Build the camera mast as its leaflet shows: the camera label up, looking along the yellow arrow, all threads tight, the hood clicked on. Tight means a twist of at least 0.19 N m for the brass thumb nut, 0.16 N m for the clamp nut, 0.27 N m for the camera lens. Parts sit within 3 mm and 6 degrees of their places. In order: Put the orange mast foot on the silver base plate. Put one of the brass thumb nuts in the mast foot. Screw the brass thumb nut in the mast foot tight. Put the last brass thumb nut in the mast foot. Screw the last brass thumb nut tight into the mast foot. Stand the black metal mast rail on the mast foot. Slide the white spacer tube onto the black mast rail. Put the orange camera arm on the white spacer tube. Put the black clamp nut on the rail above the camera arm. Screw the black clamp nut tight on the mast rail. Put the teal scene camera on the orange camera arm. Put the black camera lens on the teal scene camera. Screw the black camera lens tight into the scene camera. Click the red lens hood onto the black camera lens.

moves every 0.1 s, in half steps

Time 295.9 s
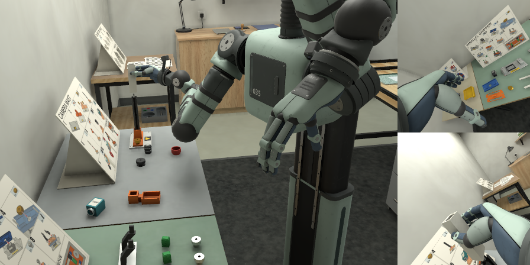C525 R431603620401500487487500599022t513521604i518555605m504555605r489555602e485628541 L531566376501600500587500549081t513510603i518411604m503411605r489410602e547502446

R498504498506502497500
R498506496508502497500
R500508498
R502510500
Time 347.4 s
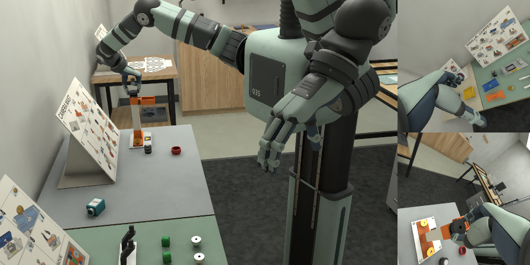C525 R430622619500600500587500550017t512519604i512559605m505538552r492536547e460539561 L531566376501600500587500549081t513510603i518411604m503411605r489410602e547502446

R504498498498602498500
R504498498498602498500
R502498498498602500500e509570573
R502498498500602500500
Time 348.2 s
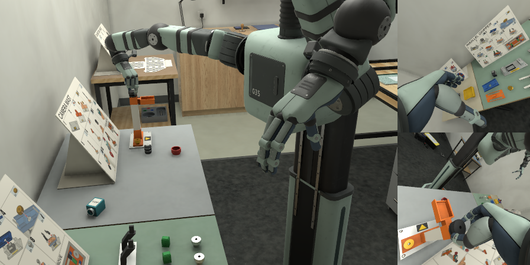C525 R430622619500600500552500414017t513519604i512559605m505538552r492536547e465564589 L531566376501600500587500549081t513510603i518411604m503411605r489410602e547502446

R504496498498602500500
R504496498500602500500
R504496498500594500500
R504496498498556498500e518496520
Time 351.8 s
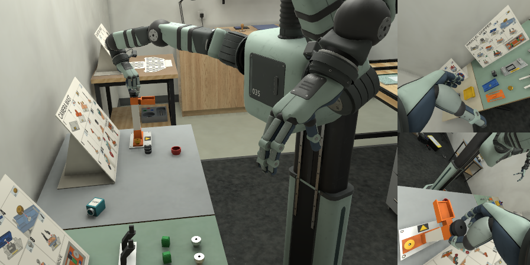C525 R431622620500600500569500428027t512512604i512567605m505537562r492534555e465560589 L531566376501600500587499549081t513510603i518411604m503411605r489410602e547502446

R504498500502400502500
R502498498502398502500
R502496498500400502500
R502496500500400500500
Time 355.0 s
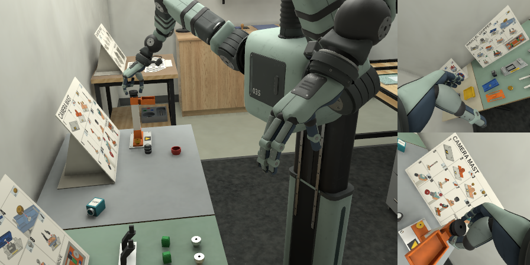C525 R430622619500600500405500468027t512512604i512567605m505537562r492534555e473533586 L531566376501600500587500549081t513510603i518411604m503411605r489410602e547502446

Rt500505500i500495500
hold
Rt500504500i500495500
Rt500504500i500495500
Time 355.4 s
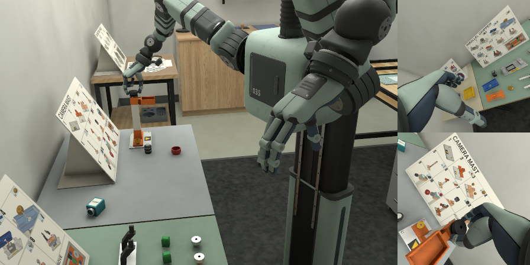C525 R430622619500600500405500468020t512517604i512562605m505537562r492534555e473533586 L531566376501600500587500549081t513510603i518411604m503411605r489410602e547502446

Ri500495500
Rt500501500i500499500
Rt501503499i501496499
Rt501508498i502492498m500500498r500500498
Rt501511498i502488498m500500497
R502498500500508500500r500500497
R500498500500546500500i501489498m500500497
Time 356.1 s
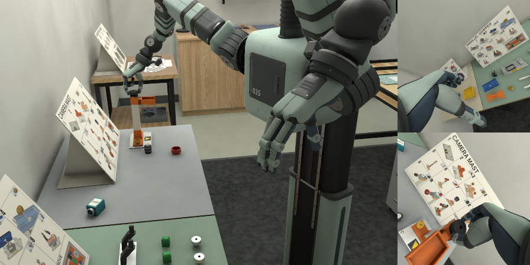C525 R430622619501600500405501470017t513518604i513559605m505537560r492534553e473533586 L531566376501600500587500549081t513510603i518411604m503411605r489410602e547502446

R498498498500586500500t501511498m500500497r500500498e479466422
R500498498500604500500r500500498
R502498498500606500500m500500497r500500498
R502498500502606498500
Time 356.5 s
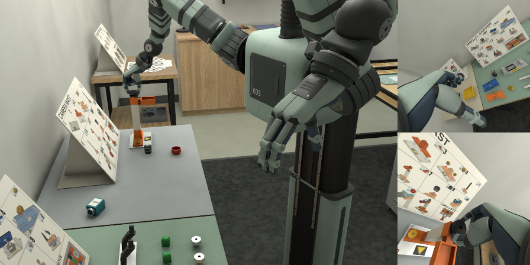C525 R430622619500600499408500540017t512518604i513559605m505537556r492534551e469526567 L531566376501600500587500549081t513510603i518411604m503411605r489410602e547502446

R502500504502606498500m500500498r500500498
R502498504502608500500t503511498m500500498r500501498
R502498502502608500500
R502498502500608500500
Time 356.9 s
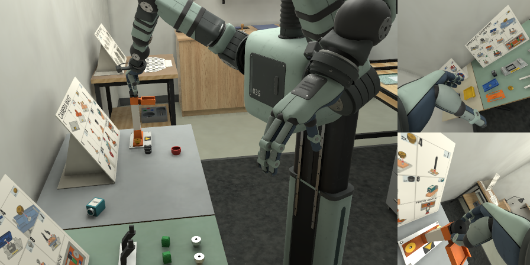C525 R430622619500600500464501593017t512518604i513559605m505537554r492535549e465528549 L531566376501600500587500549081t513510603i518411604m503411605r489410602e547502446

R502498504500608500500m500501499r500501498
R502498504500608500500
R502498502500608500500
R502498502500608498500
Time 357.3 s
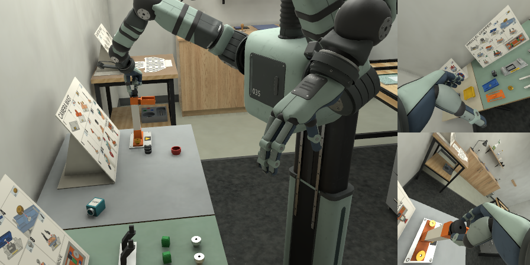C525 R430622620499600500543500590018t512518604i513559605m505538553r492536547e462533551 L531566376501600500587500549081t513510603i518411604m503411605r489410602e547502446

R502498502500608498500
R504498502500606500500
R504498500498606500500
R504498500498608500500
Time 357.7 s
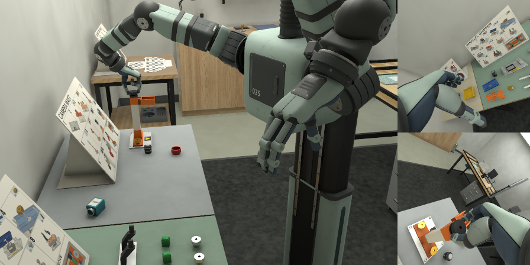C525 R430622620500600501595500531018t512518604i513559605m505538553r492536547e459544567 L531566376501600500587500549081t513510603i518411604m503411605r489410602e547502446

R504498500498606500500
R506498499498606500500e518564581
R506498499498606500500
R506496499498606500500
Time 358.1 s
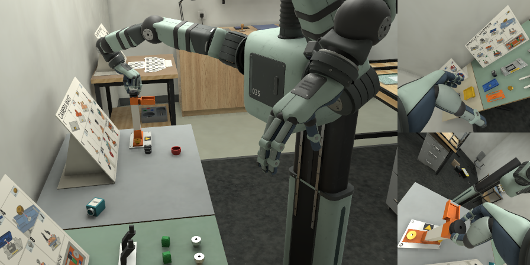C525 R430622619500600501588500453018t513518604i513559605m505538553r492536547e462558583 L531566376501600500587500549081t513510603i518411604m503411605r489410602e547502446

R504496500498606500500
R504496500498608500500t503512498r500501500
R504496498500608500500
R504496496500606500500
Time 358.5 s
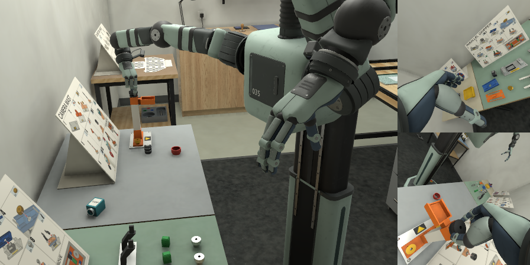C525 R430622619500600501527501404018t513518604i513559605m505538553r492536547e468562593 L531566376501600500587500549081t513510603i518411604m503411605r489410602e547502446

R504496498500598500500
R504496498498560500500e521498524
R506496497498520498500
hold
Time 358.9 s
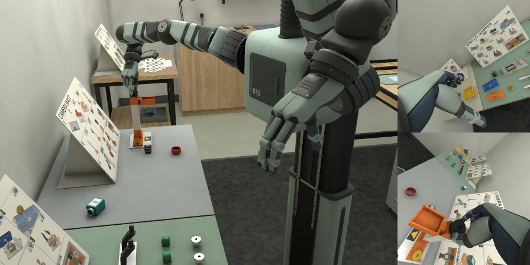C525 R431622619500600500480500402018t514519605i513559606m505538553r492536547e472561598 L531566376501600500587500549081t513510603i518411604m503411605r489410602e547502446

R504496498500500500500
hold
hold
R504498498500492500500t501508498i500492498
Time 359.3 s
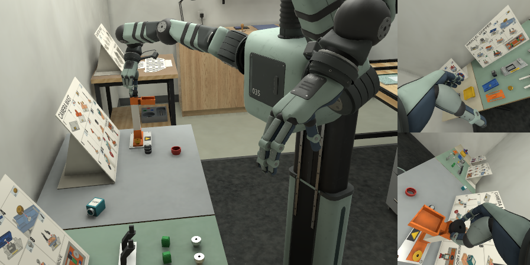C525 R431622619500600500480500402018t514519605i513559606m505538553r492536547e472561598 L531566376501600500587499549081t513510603i518411604m503411605r489410602e547502446

R504498498500478502500t500503500i500497500
R504498500502444502500t500499500i500501500
R504498500502412502500
R506498499500398500500i501500500
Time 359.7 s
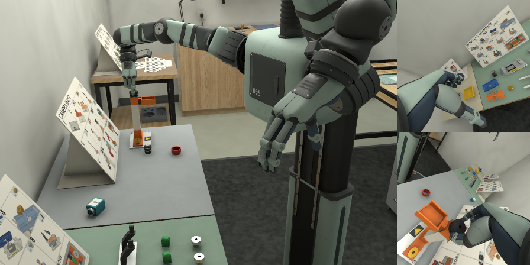C525 R431622619500600500520500402020t515517605i513561606m505538553r492536547e469560595 L531566376501600500587500549081t513510603i518411604m503411605r489410602e547502446

R504498502500396500500t499499500i501500500
R504500502500396502500t499497500i500503500
R504500502500394502500t499495500i500505500m500499503r500499502
R504498500500396502500t499496500m500500505r500498505
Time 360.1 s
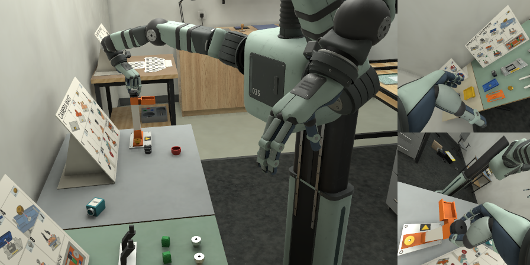C525 R431623620500600500584500446024t514515605i513563606m505538553r492536547e463558586 L531566376501600500587500549081t513510603i518411604m503411605r489410602e547502446

R502496498502396502500t499498500i499502500m500500505r500498505
R502496500502396502500t499500500m500500505r500498506
R502496500500396502500m500499504r500499504
R502496500500396502500m500499504r500500503
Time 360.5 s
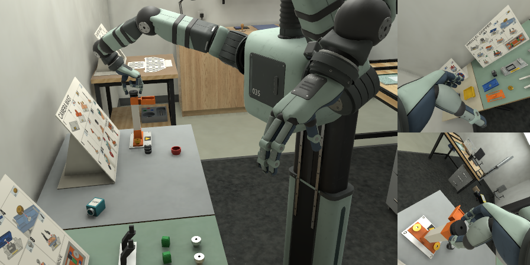C525 R430622620500600499598500522026t513513605i512566606m505537560r492534554e459546570 L531566376501600500587500549081t513510603i518411604m503411605r489410602e547502446

R502498500502394500500
R502498500502396500500r500500501
R502498500500396502500
R502498500500394502500e512472430
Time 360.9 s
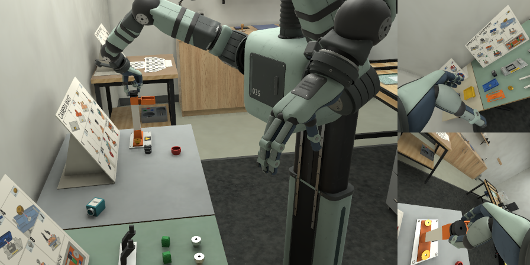C525 R430622620500600499553500585026t513513605i512566606m505536562r492534555e460535552 L531566376501600500587500549081t513510603i518411604m503411605r489410602e547502446

R502498498500396502500
R502498498500396500500
R500498500500394502500
R500500500500394502500
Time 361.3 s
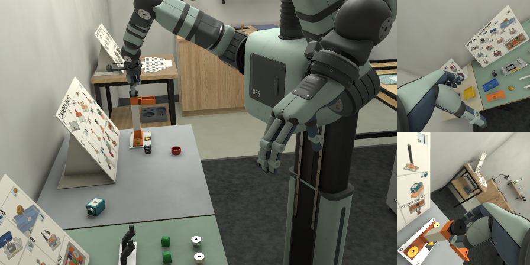C525 R430622619501600499476501597026t513513605i512566606m505536562r492534555e463530546 L531566376501600500587500549081t513510603i518411604m503411605r489410602e547502446

R502500500500396502500e510482549
R502498500500396502500
R502498500500396502500
R502500500498396500500
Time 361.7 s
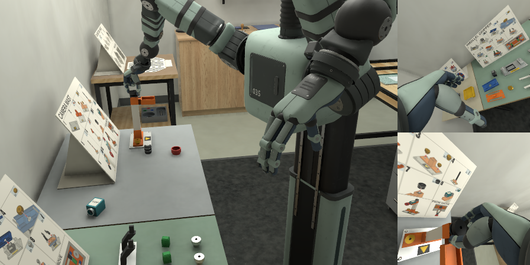C525 R430622619500600500414500552026t513513605i512566606m505536562r492534555e466527561 L531566376501600500587500549081t513510603i518411604m503411605r489410602e547502446

R502498500498394500500
R502498500500392502500
R504500500500400502500
R504500500500438500500
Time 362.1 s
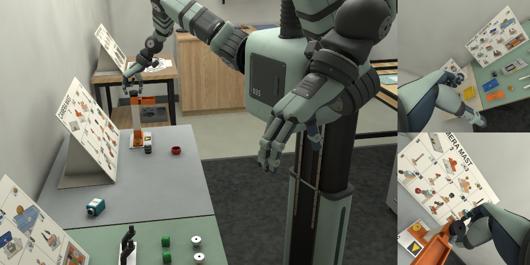C525 R430622619500600501403500477026t513513605i512566606m505536562r492534555e471533583 L531566376501600500587500549081t513510603i518411604m503411605r489410602e547502446

R504498500500478500500
hold
hold
Rt500502500i500497500
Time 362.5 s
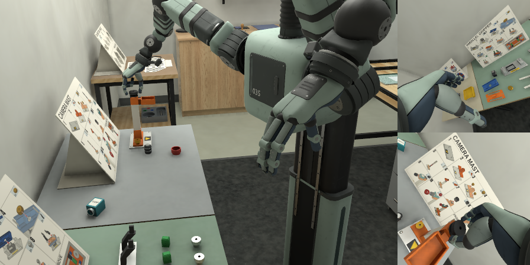C525 R430622618500600501405500468026t513513605i512566606m505536562r492534555e472534585 L531566376501600500587499549081t513510603i518411604m503411605r489410602e547502446

Rt500505500i500494500
Rt500505500i500493500
Rt500505500i500493500
Rt500505500i500493500
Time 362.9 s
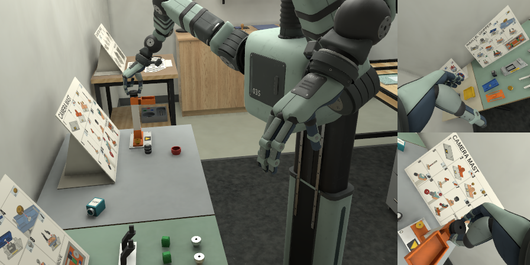C525 R430622619500600501405500468019t513517605i512560606m505536562r492534555e472534585 L531566376501600499587500549081t513510603i518411604m503411605r489410602e547502446

Rt500503499i501495499
Rt500508498i501491497m500500498r500500498
Rt501513497i502487496m500500497
R504498500498506500500i502489497r500500497
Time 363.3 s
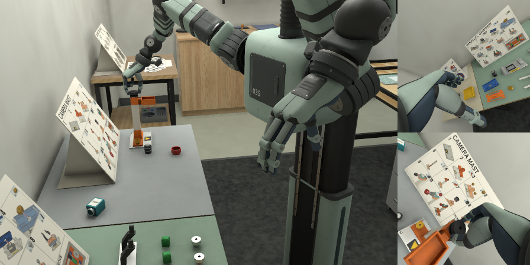C525 R430622619500600501405500468018t513517605i512558605m505537561r492534554e472534585 L531566376501600500587500549081t513510603i518411604m503411605r489410602e547502446

R502498500498544500500i502489497m500500497
R500498498498586500500m500500497r500500498
R502498496500604500500r500500498
R504498498502602500500e473480392
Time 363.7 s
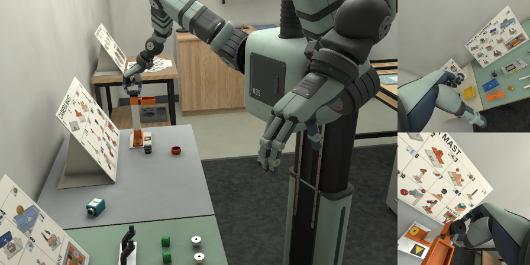C525 R430622619500600499402500520017t512517604i513558605m506537557r492534552e469528572 L531566376501600499587500549081t513510603i518411604m503411605r489410602e547502446

R502498500502576500500t503513497m500500497r500500498
R502498502500550500500
R502498504500538500500r500500498
R502498504500536500500t503512498i501488497m500501498r500501498
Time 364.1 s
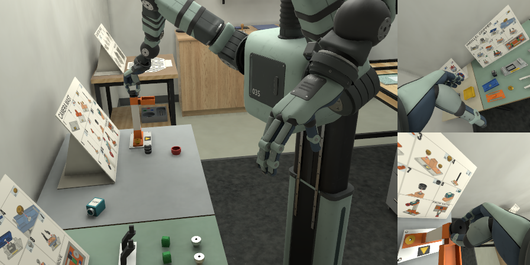C525 R430622619499600500421500561017t512518604i513558605m506537554r492534550e466527558 L531566376501600500587500549081t513510603i518411604m503411605r489410602e547502446

R502498500500536500500
R502498498500540500500
R502498500502564498500
R502498502500592498500r500501499
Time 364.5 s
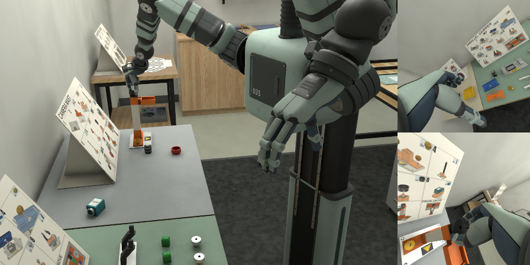C525 R430622619500600500447500585018t513518604i513558605m506538553r492535548e464528550 L531566376501600500587500549081t513510603i518411604m503411605r489410602e547502446

R502498500500606500500
R502498502502608500500
R502498502502608500500
R502498504500608500500
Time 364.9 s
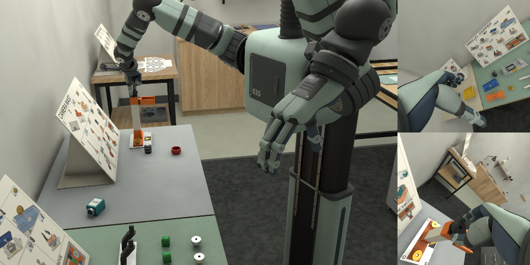C525 R430622619499600500524500597018t513518604i513558605m506538553r492536547e462533547 L531566376501600500587500549081t513510603i518411604m503411605r489410602e547502446

R504498502500608500500
R504498502500608498500
R504498500498608498500
R504498500498606500500
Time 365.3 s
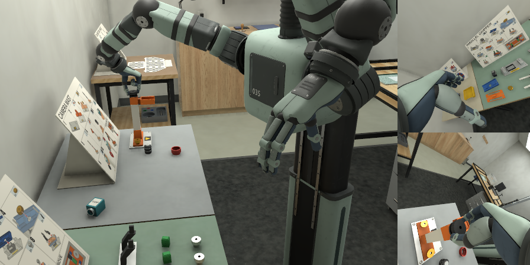C525 R430622620500600501587500550018t513518604i513558605m506538553r492536547e459541562 L531566376501600500587500549081t513510603i518411604m503411605r489410602e547502446

R504498500500606500500
R506498499500606500500
R506498499498608500500e520562582
R506498499498606500500
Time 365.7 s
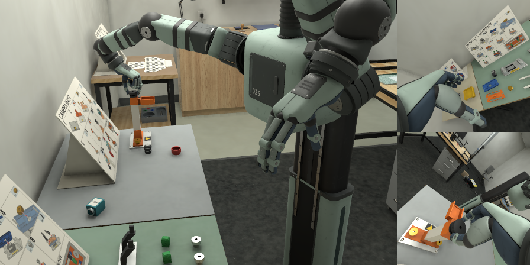C525 R430623619500600501596500472018t513518604i513558605m506538553r492536547e461554580 L531566376501600500587500549081t513510603i518411604m503411605r489410602e547502446

R506496501498606500500
R504496500498606500500
R504496498498608500500
R506496497500606500500
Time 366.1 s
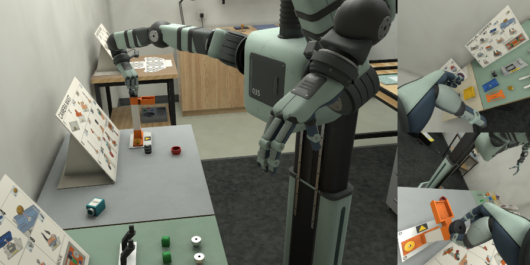C525 R430623619500600500546500411018t513518604i513558605m506538553r492536547e466562592 L531566376501600500587500549081t513510603i518411604m503411605r489410602e547502446

R504496498500604500500
R504496496500598500500
R506496497498562498500
R506496497498522498500
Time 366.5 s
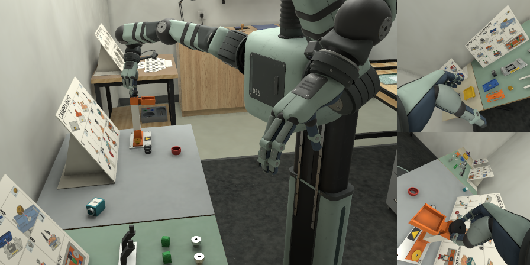C525 R431622619500600500481500402018t513518605i513558605m506538553r492536547e472561598 L531566376501600500587500549081t513510603i518411604m503411605r489410602e547502446

hold
hold
hold
R506496497500492500500t502510498i500491498
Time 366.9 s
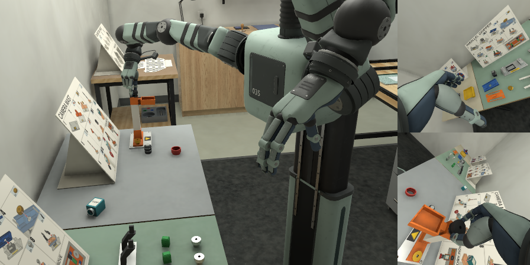C525 R430623619501600500480500402018t513518605i513558605m506538553r492536547e472561598 L531566376501600500587499549081t513510603i518411604m503411605r489410602e547502446

R504498500502478502500t501504499i500496499
R504498500502444502500t499500500i501500500
R504498500500412502500t499499500i501501500
R506498499500398500500t499499500
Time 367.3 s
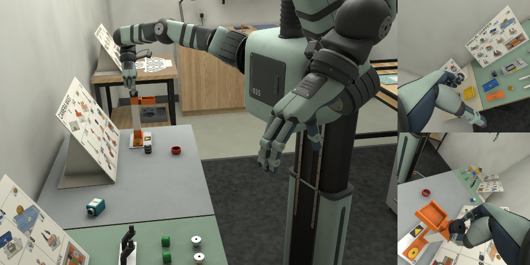C525 R430622619500600500520500402020t514517605i513560605m506538553r492536547e469560595 L531566376501600500587500549081t513510603i518411604m503411605r489410602e547502446

R504498502502394500500t499499500i500501500
R504498502500394502500t499497500i500502500
R504498500500396502500t499496500i500504500
R504498500500396502500i500504500
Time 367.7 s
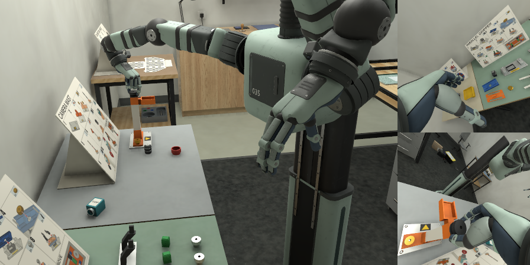C525 R431623620500600500584500446024t513514605i513562605m506538553r492536547e463558586 L531566376501600500587500549081t513510603i518411604m503411605r489410602e547502446

R502496500500396502500m500500502r500499502
R502496500502396502500t499500500m500499505r500499504
R502498500502396502500t500501500m500498506r500498505
R502498500500396500500m500499506r500499505
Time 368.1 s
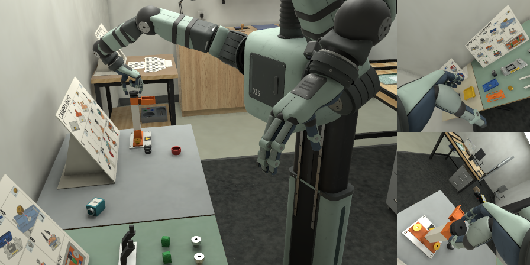C525 R430623620500600500597500522026t513513605i513565605m506536557r492534551e459546569 L531566376501600500587500549081t513510603i518411604m503411605r489410602e547502446

R502498500500396500500m500500505r500499504
R502498500502394502500r500500503
R502496500500394502500e508464416
R502496500500396500500
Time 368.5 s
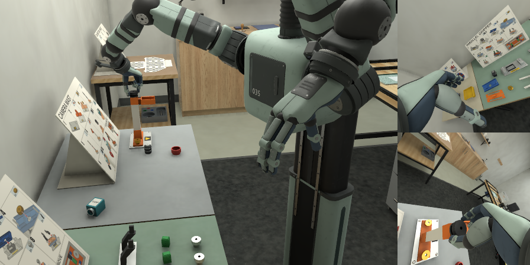C525 R430622620500600499552500585025t513513605i513565605m506536562r492534555e460536552 L531566376501600500587500549081t513510603i518411604m503411605r489410602e547502446

R502498498500396502500r500500501
R500500498500396502500
R500500500500394502500
R502498500500394502500
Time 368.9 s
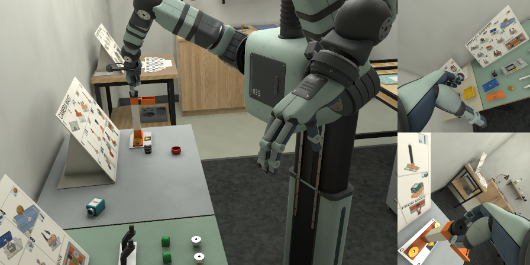C525 R430622619501600499476501597025t513513605i513565605m506536562r492534556e463531545 L531566376501600500587500549081t513510603i518411604m503411605r489410602e547502446

R502498500500396502500
R502500500500396502500
R502500500500396502500e515496595
R500498500498394500500
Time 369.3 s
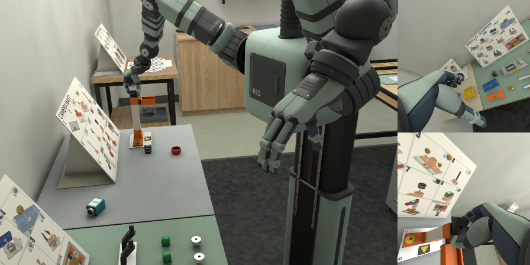C525 R430622619500600500414500552025t513513605i513565605m506536562r492534556e466527561 L531566376501600500587500549081t513510603i518411604m503411605r489410602e547502446

R500498500498394500500
R504498500500394502500
R504498500500400502500
R506500499500436500500
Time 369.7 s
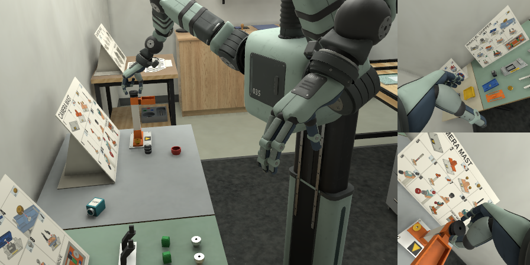C525 R430622619500600501403500477025t513513605i513565605m506536562r492534556e471533582 L531566376501600500587500549081t513510603i518411604m503411605r489410602e547502446

hold
hold
hold
hold
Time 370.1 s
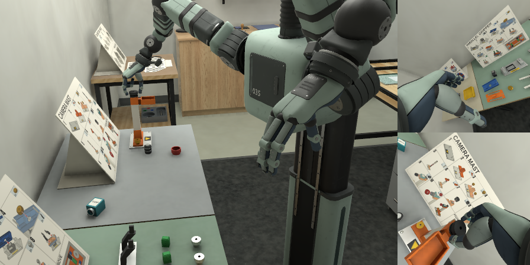C525 R430622618500600501405501468025t513513605i513565605m506536562r492534556e471534585 L531566376501600500587499549081t513510603i518411604m503411605r489410602e547502446

hold
R500500504
hold
hold
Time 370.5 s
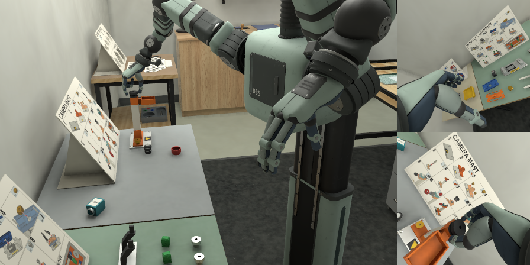C525 R430622619500600500405500468025t513513605i513565605m506536562r492534556e471535585 L531566376501600500587500549081t513510603i518411604m503411605r489410602e547502446

hold
Rt500502500i500498500
Rt500505500i500495500
hold
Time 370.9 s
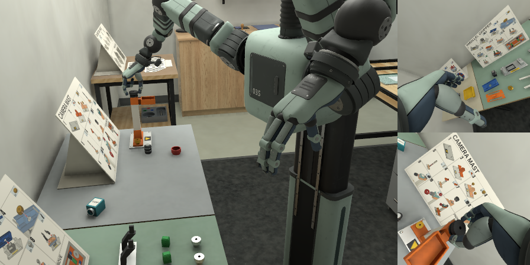C525 R430622619500600501405501468023t513515605i513563605m506536562r492534556e471535585 L531566376501600500587500549081t513510603i518411604m503411605r489410602e547502446

Rt500505500i500495500
Rt500502500i500495500
Rt500503499i500497499
Rt500509498i501491498m500500498r500500498
